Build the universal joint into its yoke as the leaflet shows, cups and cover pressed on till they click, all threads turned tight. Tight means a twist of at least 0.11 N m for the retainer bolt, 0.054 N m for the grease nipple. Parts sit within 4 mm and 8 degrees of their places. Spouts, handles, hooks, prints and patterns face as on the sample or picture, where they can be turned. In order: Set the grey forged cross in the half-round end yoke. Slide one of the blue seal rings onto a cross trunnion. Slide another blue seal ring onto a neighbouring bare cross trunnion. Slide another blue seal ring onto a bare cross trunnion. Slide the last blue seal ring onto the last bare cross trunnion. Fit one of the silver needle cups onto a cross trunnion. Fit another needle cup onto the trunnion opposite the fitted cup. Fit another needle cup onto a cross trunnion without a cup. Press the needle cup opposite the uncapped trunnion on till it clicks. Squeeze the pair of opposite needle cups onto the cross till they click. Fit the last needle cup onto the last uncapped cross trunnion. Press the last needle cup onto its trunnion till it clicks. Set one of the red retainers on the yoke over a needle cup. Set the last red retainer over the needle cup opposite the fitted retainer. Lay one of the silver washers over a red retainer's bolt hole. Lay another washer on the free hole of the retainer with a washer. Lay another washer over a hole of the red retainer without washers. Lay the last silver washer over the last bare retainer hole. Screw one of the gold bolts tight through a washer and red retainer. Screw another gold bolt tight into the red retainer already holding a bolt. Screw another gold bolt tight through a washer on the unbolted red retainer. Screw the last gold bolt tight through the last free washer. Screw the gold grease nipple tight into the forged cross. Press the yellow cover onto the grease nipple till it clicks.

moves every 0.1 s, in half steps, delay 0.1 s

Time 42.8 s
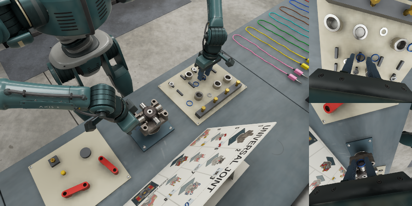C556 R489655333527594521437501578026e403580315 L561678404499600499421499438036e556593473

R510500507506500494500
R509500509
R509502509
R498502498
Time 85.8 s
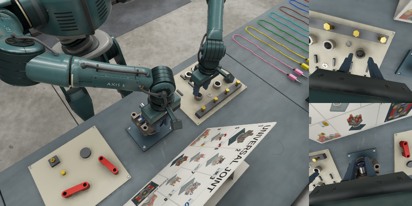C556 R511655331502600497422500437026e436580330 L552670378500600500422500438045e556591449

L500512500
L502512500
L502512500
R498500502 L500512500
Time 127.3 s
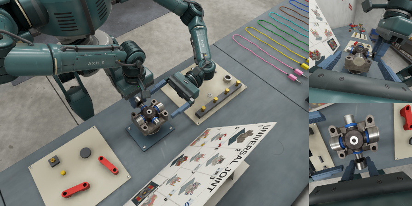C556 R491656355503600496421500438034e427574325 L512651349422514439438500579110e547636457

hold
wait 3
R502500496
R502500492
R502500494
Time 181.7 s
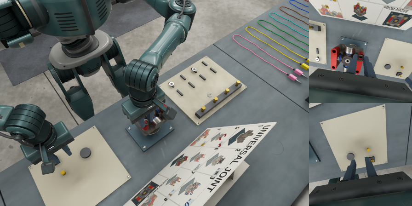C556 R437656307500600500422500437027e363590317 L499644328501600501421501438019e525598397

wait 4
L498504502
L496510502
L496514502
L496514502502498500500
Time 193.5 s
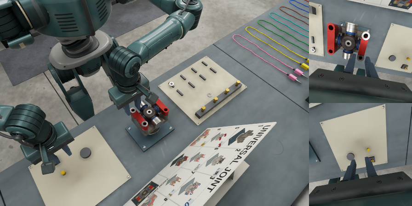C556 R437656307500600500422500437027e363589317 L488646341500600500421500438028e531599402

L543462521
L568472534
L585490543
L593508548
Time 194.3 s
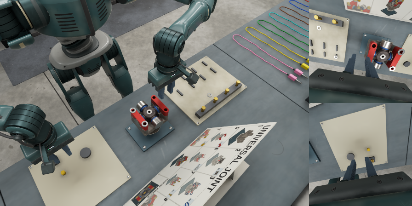C556 R437656307500600500422500437027e363589317 L520646357500600499421499438028e549600426

L585544543
L585546543
L585550543
L583552543
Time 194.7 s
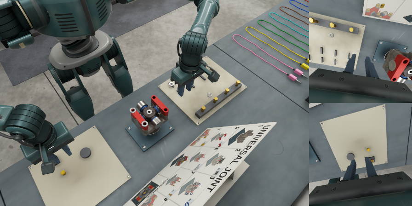C556 R437656307500600500422500437027e363589317 L537655367500600499421500438028e554604440

L584552541
L582552541
L580554539
L574552537
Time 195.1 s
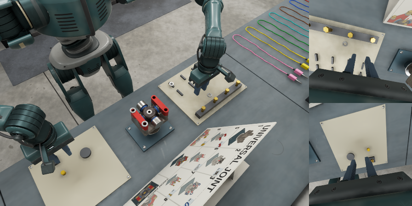C556 R437656307500600500422500437027e363589317 L552665374500600499421500438028e556607448

L566548532
L547534523
L527522516
L512508507
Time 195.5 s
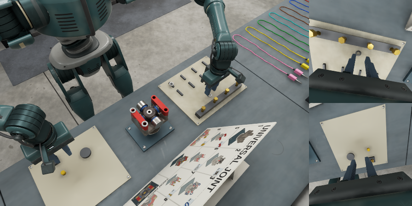C556 R437656307500600500422500437027e363589317 L565674381500600499421500438028e556610455

L504504502
hold
hold
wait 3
L500506498506504504500
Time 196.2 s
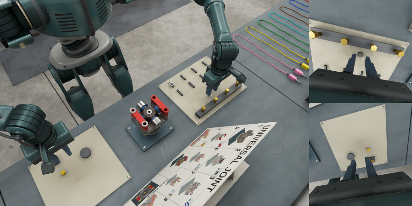C556 R437656307500600500422500437027e363589317 L565675381501600499421500438028e556610455

L500512500510510507500
L500520500510512507500
L500526502510510505500e495502480
L500526502506506502500
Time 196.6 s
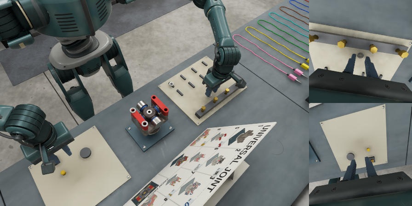C556 R437656307500600500422500437027e363589317 L565678381496600506417500444028e556611451

L500522500
L500514500
hold
L502502500500500500487
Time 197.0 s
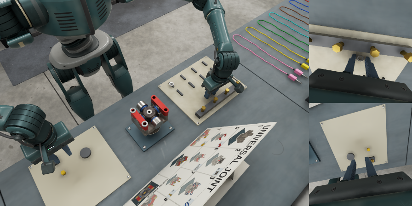C556 R436656307500600500422500437027e363589317 L565681381496600507417501445028e555612450

hold
hold
hold
hold
hold
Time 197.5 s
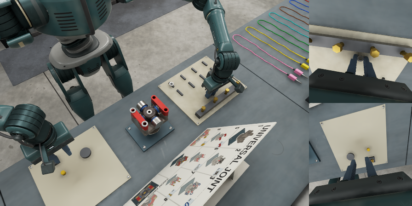C556 R436656307500600500422500437027e363589317 L566681381496600507416500445020e555612450

L500488500
L502472500
L502448496
L499434492
L479432479500498500500
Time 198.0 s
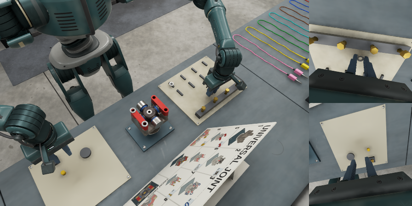C556 R437656307500600500422500437027e363589317 L566674381496600507417500445020e556609450

L458440465498498500500
L441444454498498498500
L435444452498496498500
L431444450498496498500
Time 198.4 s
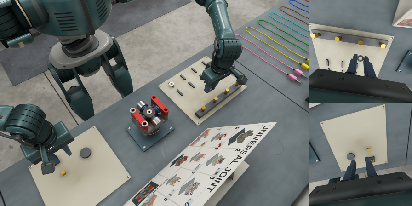C556 R437656307500600500422500437027e363589317 L557661373497600506417501444020e555605444

L431446448496496498500
L429450447
L429454447498496498500
L427456445496496498500
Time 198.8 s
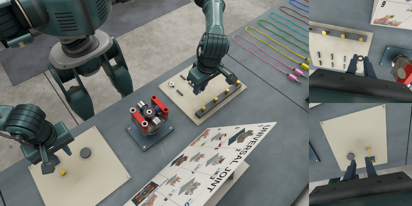C556 R437656307500600500422500437027e363589317 L542650363498600504419501442020e552601433

L425460445
L423468445496498500500
L423478443496496498500
L429492447
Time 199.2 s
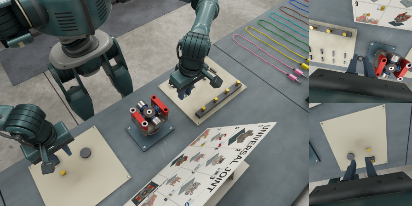C556 R437656307500600500422500437027e363589317 L527643351499600502420500440020e546598420

L439506456498498498500
L458514469498498500500
L475514482
L491508491
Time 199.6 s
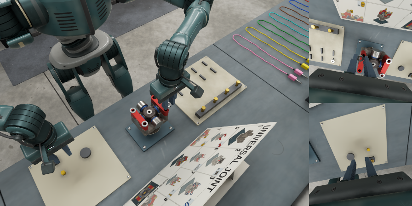C556 R436656307500600500422500437027e363589317 L515644343500600501421501438020e541598412

hold
hold
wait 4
L500502500502500502500
L500506500506500506500
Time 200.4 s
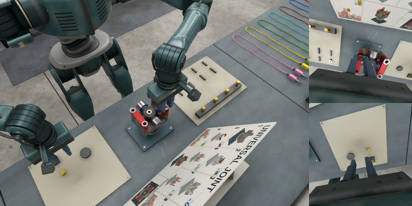C556 R437656307500600500422500437027e363589317 L515644342500600500421500438020e540599412

L500510498509500509500
L502510498507500508500
L500510500506500504500
L500508500
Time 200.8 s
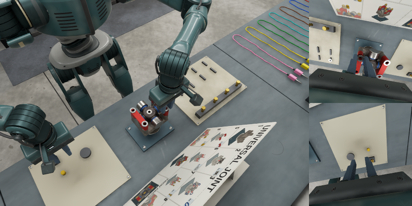C556 R437656307500600500422500437027e363589317 L515646342494600505421499438020e539600410

L500506500
hold
hold
hold
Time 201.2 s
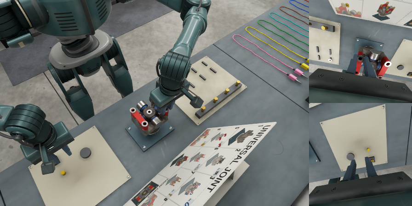C556 R437656307500600500422500437027e363589317 L515647342494600506421499438020e539600410

L500500500500500500510
L500500500500500500508
hold
hold
hold
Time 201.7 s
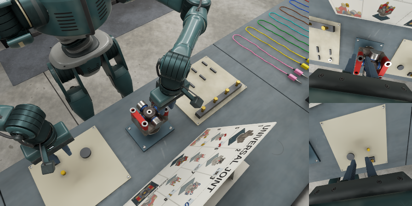C556 R437656307500600500422500437027e363589317 L515647342494600506421499438028e539600410

hold
L500492500
L502484504
L504476526498500500500
L511476553496500498500
L517496577e550498571
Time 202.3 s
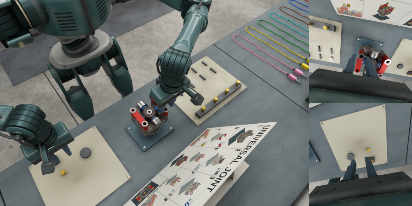C556 R436656306500600500422500437027e363589317 L515644345495600505421499438028e543599415

L518520591498500498500e549506579
L518540597498500498500
L518550595496500496500
L518556591496500496500
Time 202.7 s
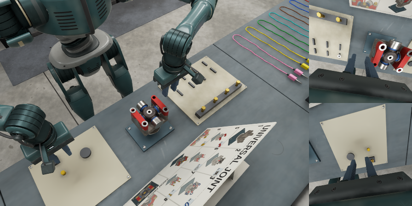C556 R437656307500600500422500437027e363588317 L519648364497600503421499438028e552602433

L517558587498500498500
L517562585498500498500
L515564583496500498500
L513564575496500498500
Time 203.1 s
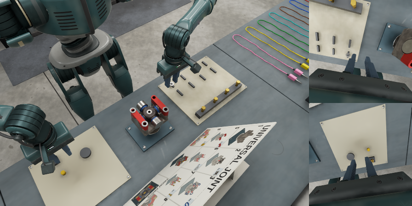C556 R437656307500600500422500437027e363588317 L523661382500600500422500438028e556607452

L512558565498500498500
L509544545498500498500
L504528526
L501512512
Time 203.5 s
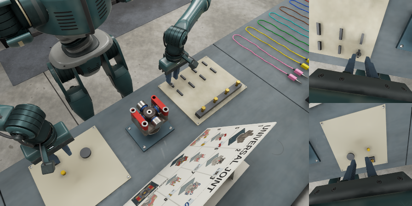C556 R437656307500600500422500437027e363588317 L525672394502600498422500438028e556610463

hold
hold
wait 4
L500510498
L502520498502500502500
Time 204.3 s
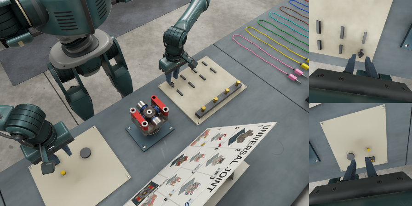C556 R437656307500600500422500437027e363588317 L525672395502600498422500438028e556610463

L502526500
L500526500
L498522500
L500518500
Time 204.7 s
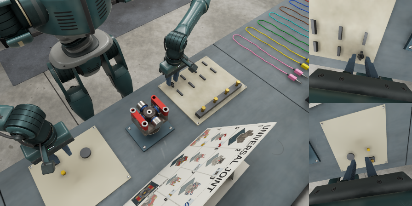C556 R437656307500600500422500437027e363588317 L525678395501600499422500438028e556612463

L500510500
hold
hold
L500500500500500500487
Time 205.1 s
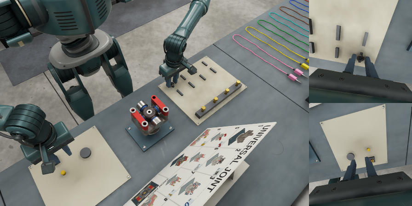C556 R437656307500600500422500437027e363588317 L525679395501600499422500438028e556613463

hold
hold
hold
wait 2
L500486500
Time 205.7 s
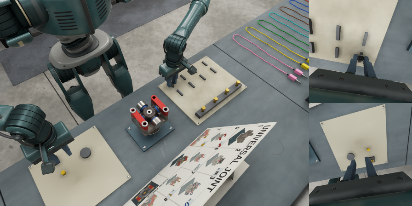C556 R437656307500600500422500437027e363588317 L525679395501600499422500438020e556613463

L500470500
L500450500
L498436496502500500500
L489428477
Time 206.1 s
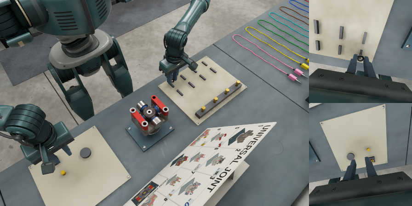C556 R437656307500600500422500437027e363588317 L525670394501600499422500438020e556610463

L477428454e504474440
L468430438e499472420
L464432430
L463434426
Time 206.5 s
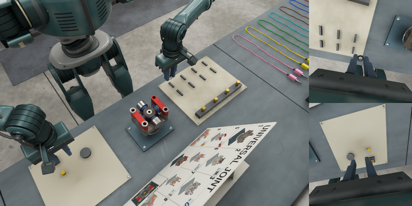C556 R437656306500600500422500437027e363589317 L519655383501600500421500438020e556604448

L463438424
L459444419
L457454417
L459474419
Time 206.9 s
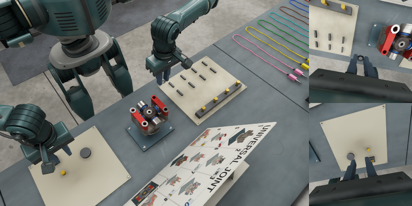C556 R437656307500600500422500437027e363589317 L511643366500600500421500438020e551599429

L464494428
L475508448
L486514471
L495512488
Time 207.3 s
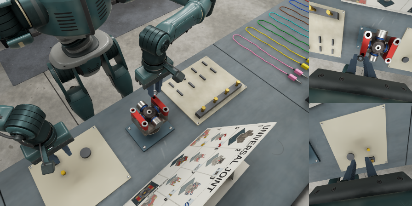C556 R436656307500600500422500437027e363589317 L505644355500600500422500438020e545599418

hold
hold
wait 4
L500506500500500498500
L500512500
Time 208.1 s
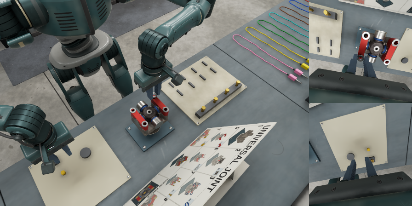C556 R437656307500600500422500437027e363589317 L505645354500600500421500438020e544599418

L500514500
L500512500
hold
hold
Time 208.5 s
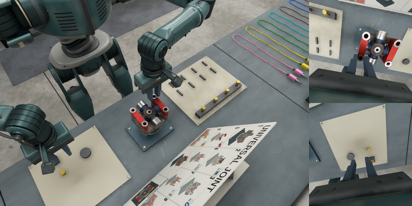C556 R437656307500600500422500437027e363589317 L505647354501600500422501438020e544601418

hold
L500500500500500500510
L500500500500500500508
hold
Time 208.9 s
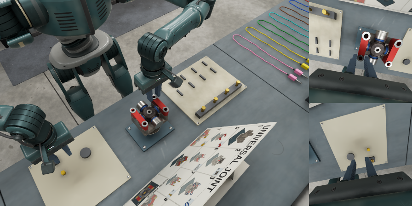C556 R437656307500600500422500437027e363589317 L505647354501600500422501438029e544601418

hold
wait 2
L500492500
L504484500
L528478502500500500497
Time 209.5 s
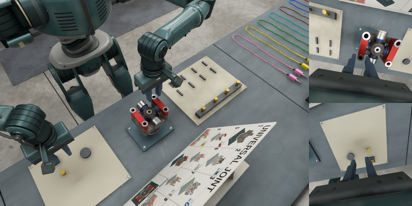C556 R437656307500600500422500437027e363589317 L505646354501600500421501438028e544600418

L556482503
L582504505
L594530506
L598550506
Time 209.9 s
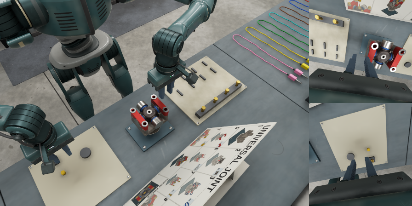C556 R437656307500600500422500437027e363589317 L520646356501600500422500438025e548600424

L596556506
L594558506500500500500
L592558508
L588552507500500500500
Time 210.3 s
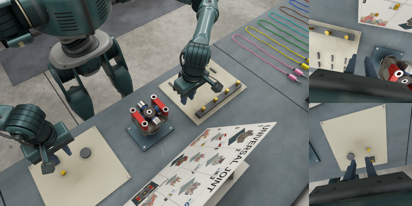C556 R437656307500600500422500437027e363589317 L540658357501600500422500438025e551605431

L580544505
L560528504500500500500
L538514502
L518504501
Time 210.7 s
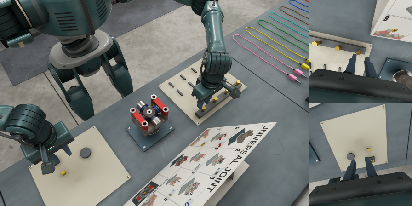C556 R437656307500600500422500437027e363589317 L553665358500600500421500438025e552607433

hold
hold
hold
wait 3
L500508500
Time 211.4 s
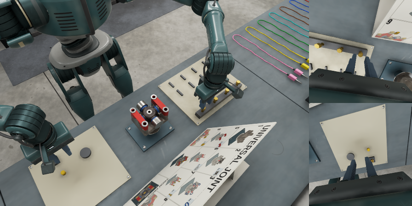C556 R437656307500600500422500437027e363589317 L554665358500600500422500438025e552607433

L500518500498498502500
L500526500
L500526500
L498524500
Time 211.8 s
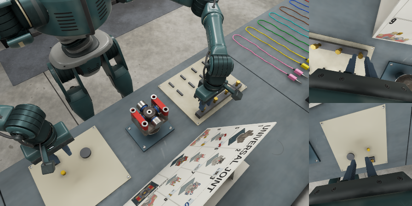C556 R437656307500600500422500437027e363589317 L554669358500600499422499437025e552609434

L500520500
hold
L500504500
hold
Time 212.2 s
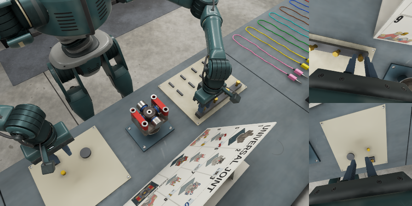C556 R437656307500600500422500437027e363589317 L554672358500600499422499437025e551610434

L500500500500500500485
hold
hold
hold
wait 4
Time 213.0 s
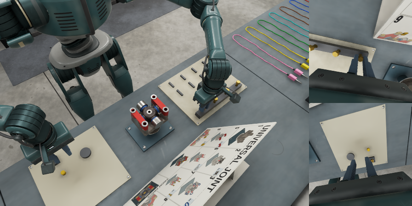C556 R437656307500600500422500437027e363589317 L554672358500600499422499437014e551610434

L500500500500500500495
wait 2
L500486500
L500470500
L500448500
L496434500500498500500
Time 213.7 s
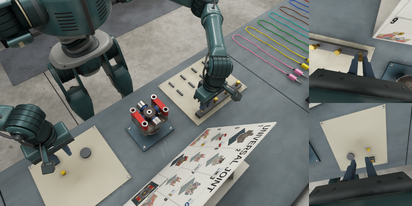C556 R437656307500600500422500437027e363589317 L554666358500600499422499437014e552608434

L479426491500490500500
L459426479500482500500
L442428468500478500500
L434430464500476498500
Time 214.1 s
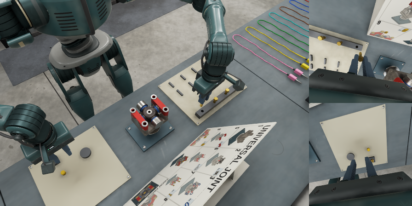C556 R437656307500600500422500437027e363589317 L546651355500600499429499429014e551602430

L428432461500474500500e479462451
L424438461502474500500
L422444459502474500500
L421448457500474500500
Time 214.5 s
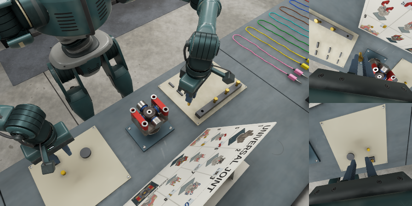C556 R437656307500600500422500437027e363589317 L531638346500600500443500418014e545595419

L417454457500474500500
L415462455500474500500
L411474452498474500500
L411488452498476500500
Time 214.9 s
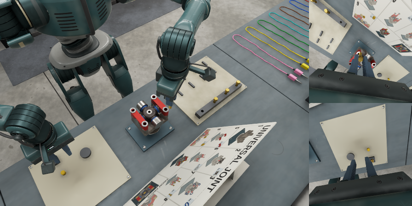C556 R437656307500600500422500437027e363589317 L513630337500600500460500408014e536590407

L421508457500478500500
L434526464500480500500
L455530475498484500500
L475524486498490500500
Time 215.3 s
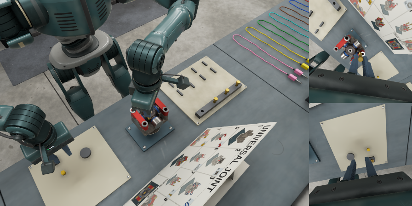C556 R436656306500600500422500437027e363589317 L499634329500600500473500404014e526591398

L490512495
hold
L500500500
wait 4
L500502500
L498506500
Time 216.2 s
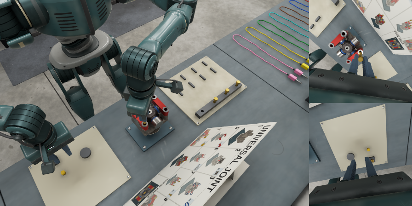C556 R437656307500600500422500437027e363589317 L498635329500600500475500403014e525592398

L498510502
L498512500
L500512500
L500512500
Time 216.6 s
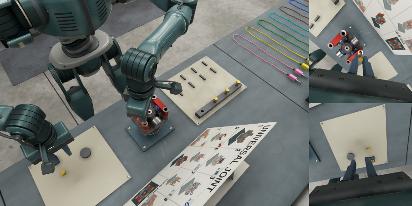C556 R437656307500600500422500437027e363589317 L497637329500600500475500403014e525593398

L500512500
L500512500
L500512500
L500512500
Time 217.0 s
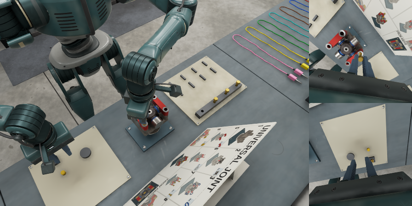C556 R437656307500600500422500437027e363589317 L497640329500600500475500403014e525594398

L500512500
L500512500
L500512500
L500512500
